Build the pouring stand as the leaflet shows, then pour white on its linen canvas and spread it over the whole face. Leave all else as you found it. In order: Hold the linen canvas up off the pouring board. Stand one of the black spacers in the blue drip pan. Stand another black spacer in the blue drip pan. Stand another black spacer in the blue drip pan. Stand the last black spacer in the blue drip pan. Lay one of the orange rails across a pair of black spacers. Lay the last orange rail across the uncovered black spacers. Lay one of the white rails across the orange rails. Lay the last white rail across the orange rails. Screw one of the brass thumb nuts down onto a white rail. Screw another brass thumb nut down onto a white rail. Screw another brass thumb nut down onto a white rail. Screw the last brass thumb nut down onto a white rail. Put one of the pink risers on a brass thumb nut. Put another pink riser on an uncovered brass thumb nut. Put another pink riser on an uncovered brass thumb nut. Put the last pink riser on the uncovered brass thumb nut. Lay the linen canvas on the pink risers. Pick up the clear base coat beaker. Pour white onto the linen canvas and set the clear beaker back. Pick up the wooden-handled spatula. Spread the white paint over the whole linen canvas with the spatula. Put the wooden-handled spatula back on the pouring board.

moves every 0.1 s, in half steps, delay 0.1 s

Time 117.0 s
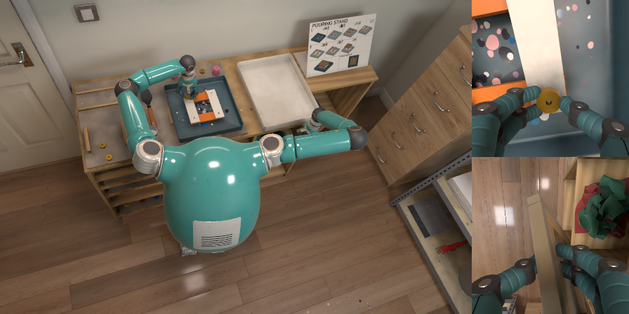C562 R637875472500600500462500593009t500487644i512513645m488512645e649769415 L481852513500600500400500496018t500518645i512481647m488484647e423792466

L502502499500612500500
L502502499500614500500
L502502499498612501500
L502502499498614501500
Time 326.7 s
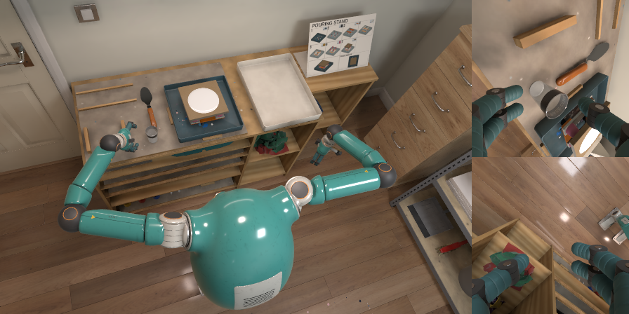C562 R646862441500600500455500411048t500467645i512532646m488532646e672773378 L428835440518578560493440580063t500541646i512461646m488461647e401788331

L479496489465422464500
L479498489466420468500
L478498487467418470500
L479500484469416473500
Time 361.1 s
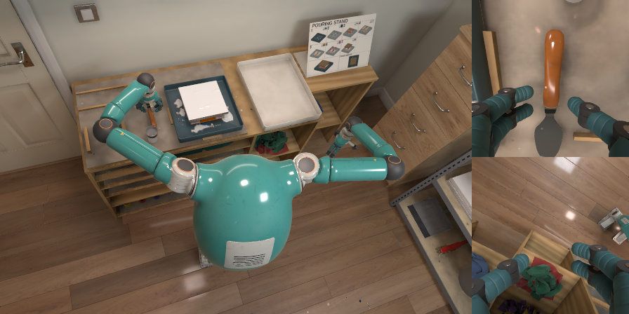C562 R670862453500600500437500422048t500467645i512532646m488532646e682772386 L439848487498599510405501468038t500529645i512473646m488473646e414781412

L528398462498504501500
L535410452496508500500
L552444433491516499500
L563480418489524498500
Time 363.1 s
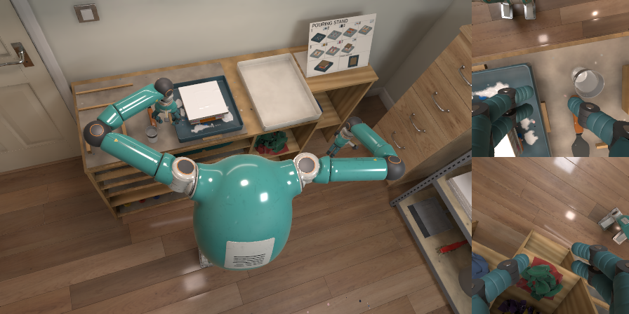C562 R670862453500600500437500422048t500467645i512532646m488532646e682772386 L463824455500600500401500490039t500529645i512473646m488473646e412769401

hold
hold
hold
hold
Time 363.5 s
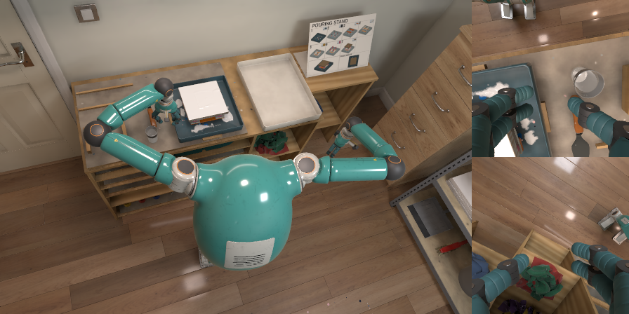C562 R670862453500600500437500422048t500467645i512532646m488532646e682772386 L463824455500600500401500490039t500529645i512473646m488473646e412769401

hold
hold
hold
hold
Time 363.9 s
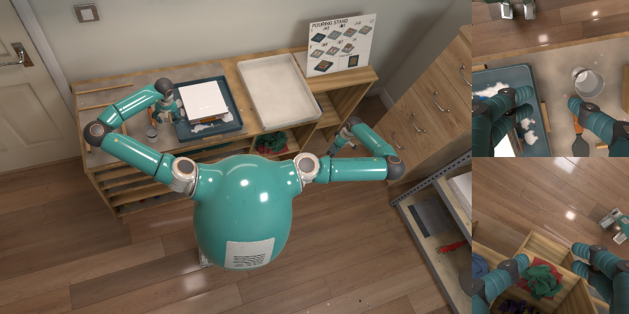C562 R670862453500600500437500422048t500467645i512532646m488532646e682772386 L463824455500600500401500490039t500529645i512473646m488473646e412769401

done
